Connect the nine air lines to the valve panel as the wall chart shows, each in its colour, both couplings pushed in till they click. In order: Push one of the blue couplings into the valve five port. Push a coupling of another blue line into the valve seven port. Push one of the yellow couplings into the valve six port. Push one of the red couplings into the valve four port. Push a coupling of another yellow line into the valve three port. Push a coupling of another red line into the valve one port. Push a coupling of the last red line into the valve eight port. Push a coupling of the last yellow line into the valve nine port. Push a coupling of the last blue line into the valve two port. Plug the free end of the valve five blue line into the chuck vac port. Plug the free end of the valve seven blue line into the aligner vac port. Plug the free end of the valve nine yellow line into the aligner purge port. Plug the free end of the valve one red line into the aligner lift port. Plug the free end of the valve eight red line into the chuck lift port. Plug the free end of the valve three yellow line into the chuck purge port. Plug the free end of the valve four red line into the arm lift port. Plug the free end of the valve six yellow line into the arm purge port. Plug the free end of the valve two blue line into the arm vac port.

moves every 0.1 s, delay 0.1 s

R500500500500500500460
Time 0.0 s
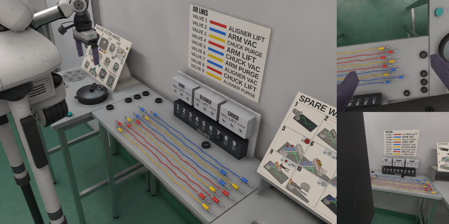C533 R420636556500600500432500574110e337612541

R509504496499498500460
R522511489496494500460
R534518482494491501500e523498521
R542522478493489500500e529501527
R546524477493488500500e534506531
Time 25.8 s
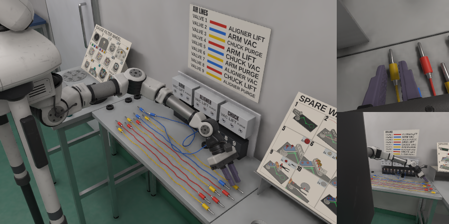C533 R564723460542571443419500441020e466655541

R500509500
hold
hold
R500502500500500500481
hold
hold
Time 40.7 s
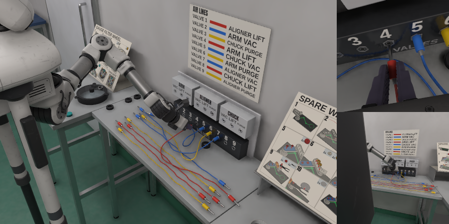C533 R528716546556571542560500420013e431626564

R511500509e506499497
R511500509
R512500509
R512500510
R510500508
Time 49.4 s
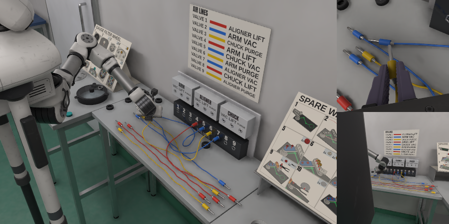C533 R487713565514570570598501480012e415625569

R528500490499519500500
R528500490500519500500
R528500490500520500500e503495498
R528500490500519500500e502496499
R528500489500519499500e502497499
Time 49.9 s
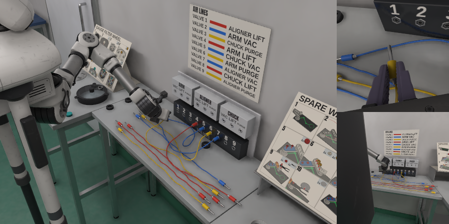C533 R501713559537571560585501447012e417624568

R528501489499519499500
R528502490500519500500
R526506491500516500500
R522509494500512500500
R513506497500507500500
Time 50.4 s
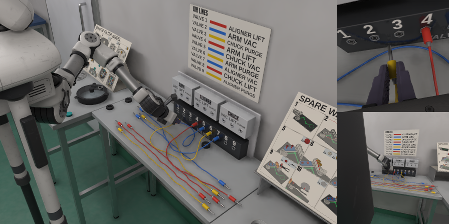C533 R515715554553571547565501424012e419624568

R504502499
hold
hold
R501500500
R503500501
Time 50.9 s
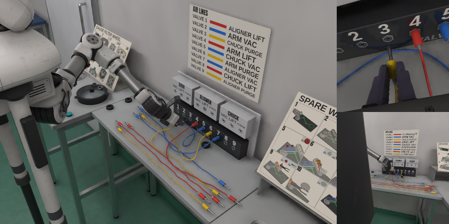C533 R518716553556571543560501420012e420626568

R506500504e503498499
R509500507e504498499
R510500509500500499500e504500499
R510500509
R511500509
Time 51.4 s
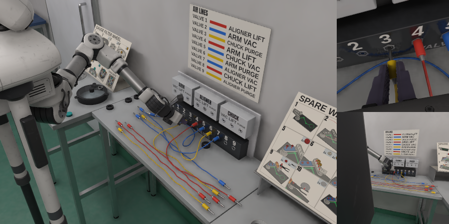C533 R522716556557570543560500420012e421626568

R511500509
R512501510
R512501510500500500500
R510501509
hold
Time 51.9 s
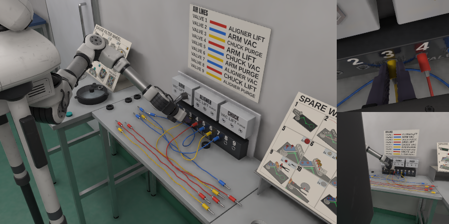C533 R527716559556571542560500420012e424627567

hold
R502501502
R499501500
R499501499
hold
hold
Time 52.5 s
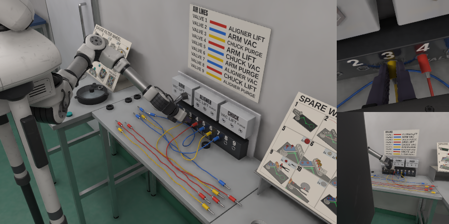C533 R527716559557570543560500420012e423627567

R499500499500500500514
R499500499500500500511
hold
hold
hold
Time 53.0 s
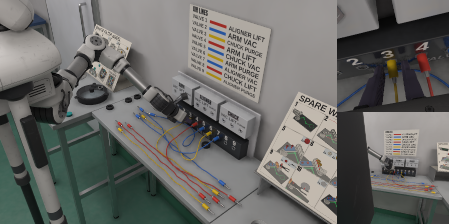C533 R526716559557570543560500420026e423627567

hold
hold
hold
R493486496500498500500
R484473492500495500500e485489501
R476475492500489500500e486493502
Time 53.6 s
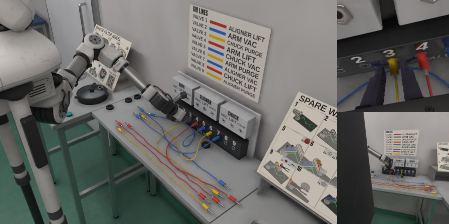C533 R524712558556570544562500421023e422626567

R470488496500484500500e492497501
R468498500500481500500e498499500
R468503502500480501500e502503500
R468504502500480501500e502504501
R468505501500480500500e502505501
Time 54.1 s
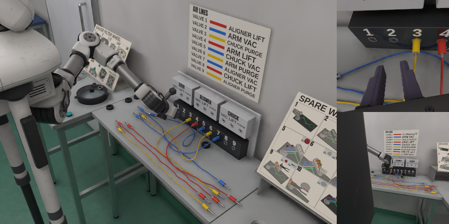C533 R508708557540571559583500444023e418624568

R468505501500480500500e502505501
R468505501500480500500
R467505501500480501500
R467505501500480501500
R468505501500480500500
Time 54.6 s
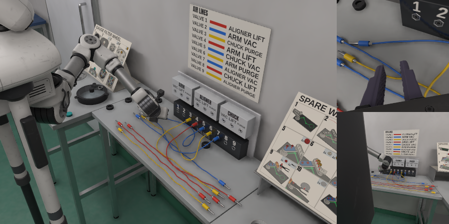C533 R491711558517571569597500477023e418627569

R468505500500480500500e503501499
R468505500500480501500e501498500
R468504499500481501500
R467505499500481500500
R467504499500480500500
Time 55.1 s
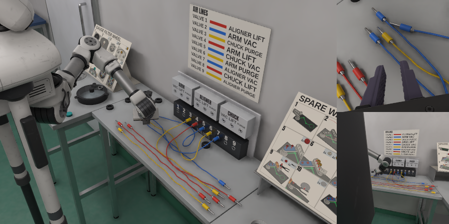C533 R474713559492571570599500512023e417629569

R468504499500480501500e494504502
R468505499500480501500e494500501
R468505499500480500500e492497501
R469504499500481500500e494491499
R473503499500484500500e493492499
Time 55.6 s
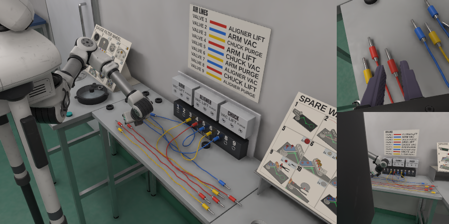C533 R456716559467571562588499547023e413631571

R479503498500487501500e493499501
R489502499
R497501500500497500500
hold
R500500500500500500500
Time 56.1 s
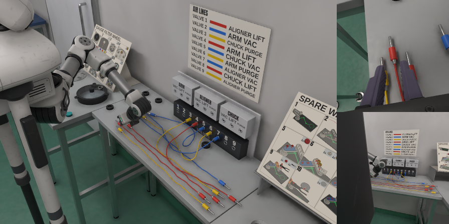C533 R449717558458571556580500560023e410629571

R498500501500501500497
R493502510
R487504518500500500500
R486507520
R488508516
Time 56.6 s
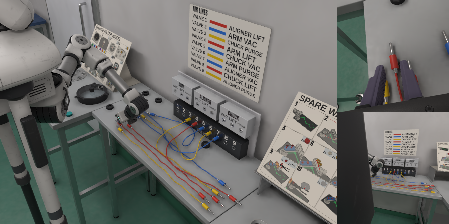C533 R445718564458571557580500560020e404628571

R493511510
R498514504500500500500
R500515500
R500514499
R500508499
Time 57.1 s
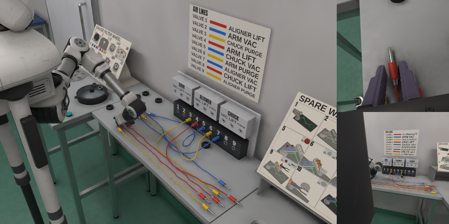C533 R443724567457571557580500560020e403631572

R500503500
hold
R500501500500500500480
hold
hold
R500501500
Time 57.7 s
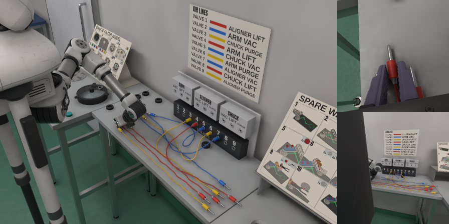C533 R443726567458570557580500560013e404633572

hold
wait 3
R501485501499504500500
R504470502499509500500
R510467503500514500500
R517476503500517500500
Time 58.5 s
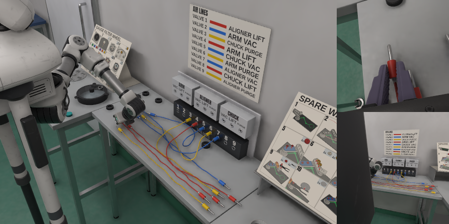C533 R444720567461571559584500555013e402627571

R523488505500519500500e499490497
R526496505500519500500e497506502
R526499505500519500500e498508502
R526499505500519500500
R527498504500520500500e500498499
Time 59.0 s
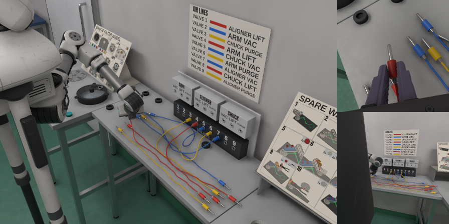C533 R456713569482571568597501525014e401624571

R527499503500519499500e495508502
R526499504500519499500e492509502
R526499504500519499500
R526499503500519500500
R527499503500519500500
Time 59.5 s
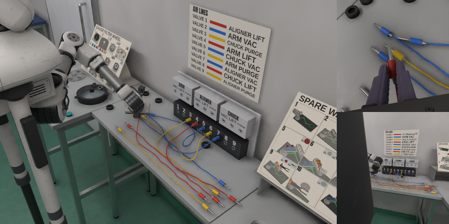C533 R471712571510571570599500486013e399624571

R527499503500519499500
R526499503500519499500
R526499502500519500500
R526499502500519500500e490508502
R526499502500519499500e487511503
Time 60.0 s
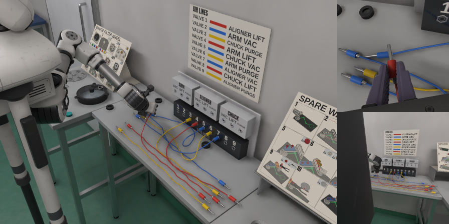C533 R484712572531571564590501456013e398623570

R525500502500519499500
R527501501500519500500
R527503499500519500500
R524506498500516499500
R520508498499512499500
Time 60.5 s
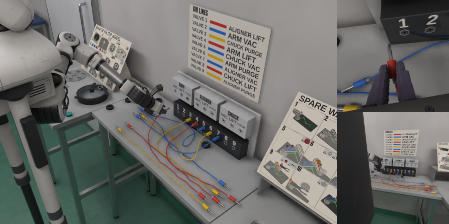C533 R500713572552571548567501426013e395626571

R512505498499507500500e506500500
R504502499
hold
hold
R500503500
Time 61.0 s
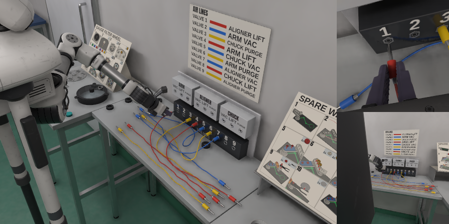C533 R504715571556571543560500420013e397626571

R500505500
R500504500
R500502501
R504501504
R509500507
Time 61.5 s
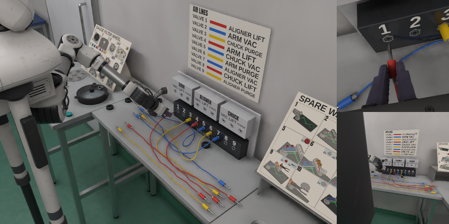C533 R504716572556571543561500420013e397628572

R511500508
R512500509e511496499
R511499510e511497499
R511499510e508501500
R512499511e508503500
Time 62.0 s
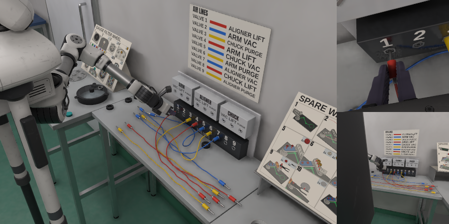C533 R509716575556571542560500420013e401627571

R512499511
R511500510501500499500
hold
hold
R501500502
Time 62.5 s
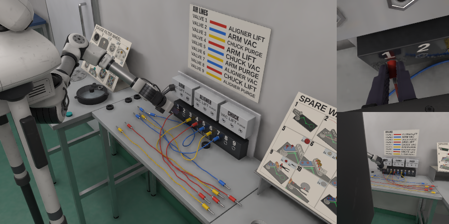C533 R513716578555572541560499420013e404627571

R499500500
R498500499
hold
hold
R499500499500500500514
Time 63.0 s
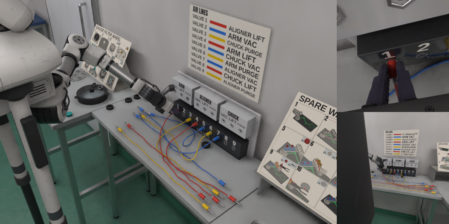C533 R513716578556571542560500420013e403628571

R499500499500500500510
hold
hold
hold
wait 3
R494486493500501500500
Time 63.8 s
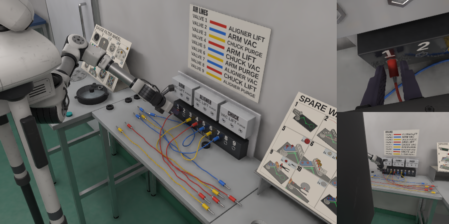C533 R512716577556571542560500420023e403628571

R490473484500504500500e479488498
R495475470501510500500e483492498
R506487456500515500500e496495499
R514497448500519500500e509497499
R516502446500520500500e514500500
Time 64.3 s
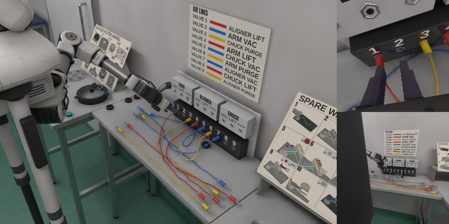C533 R511707562562571532546500411023e399624571

R515505445500520500500e515512502
R516505446500520500500e513517504
R516505446499520500500e517512502
R516504446499520500500e523505499
R515504446500520500500e527501497
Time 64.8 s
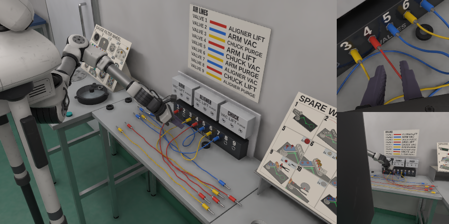C533 R518709536569571510515500401023e406628571

R515504446500520500500e530499495
R514505447500520500500e532498493
R514505447499519500500e534497491
R514504447499519499500e536495488
R514504446500520499500e538493485
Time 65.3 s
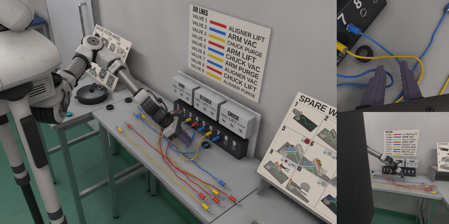C533 R525712507569571485478500402023e423628568

R513504446500520500500
R513504447500520500500
R513504448500520500500
R513504447500520500500
R512504447500520500500
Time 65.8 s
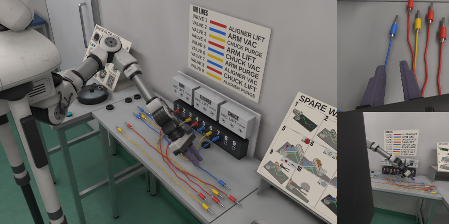C533 R532714479559571461445500417023e444624557

R511504449500519500500
R510503456500516500500
R508502466500513500500
R504501481500507500500
hold
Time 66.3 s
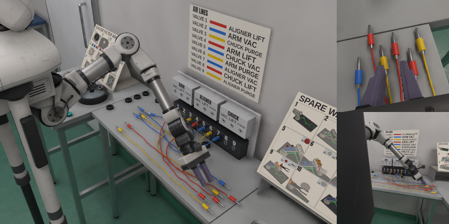C533 R537716454544571444421500438023e463613533

R500500501500500500500
hold
hold
R507503490500500500494
R514506482
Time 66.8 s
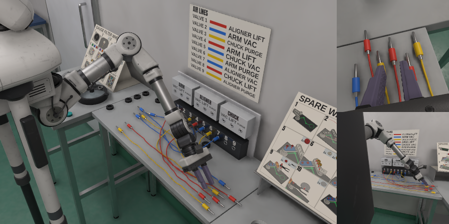C533 R537716452543571444420500440023e465613530

R515509480500500501500
R512511485
R507511491
R502514497
R500515500
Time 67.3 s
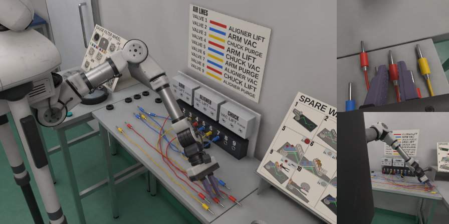C533 R543721444542571443420500440017e471616523

R500514501
R500508500
hold
hold
R500502500500500500483
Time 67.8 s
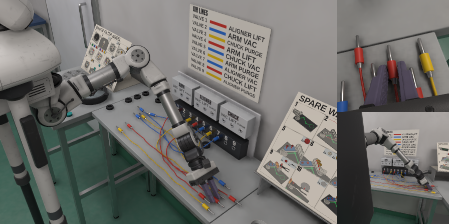C533 R543725444542571443420500440017e472623526

hold
hold
hold
hold
hold
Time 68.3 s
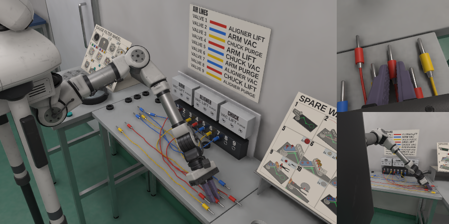C533 R543725444543571443420500440012e472623527

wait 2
R501486501500496500500
R502471503500491500500e488485510
R503468510500486500500e485492518
R504477517500483500500e484509527
R505488524500481500500e484523532
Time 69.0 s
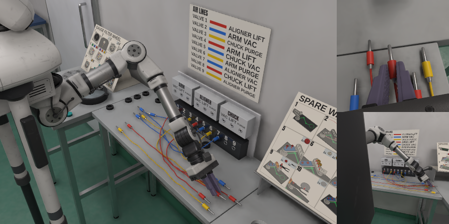C533 R544715447551571451430500428012e466622535

R506496527500481500500
R505499527500481500500
R504500527500481500500
R505500527500481500500e494515510
R505500527500481500500e495512508
